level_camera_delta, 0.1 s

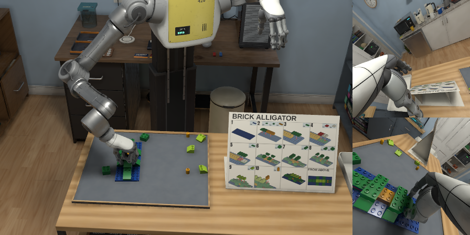R -190 1168 1315, 2 100 -2, 100 -2 -9, 17, tips 15 28 134, 21 74 136, 7 48 68, -12 47 60. L 325 669 1412, 0 100 0, -36 0 93, 104, tips 9 10 133, 25 -112 135, 6 -113 135, -11 -113 131. Base. Camera 1222, 0 58 81, 100 -1 0

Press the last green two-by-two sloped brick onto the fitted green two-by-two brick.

R499493500500500500502t500498500i500501500m500500500r500500500 L500500500500500500500 B500500500
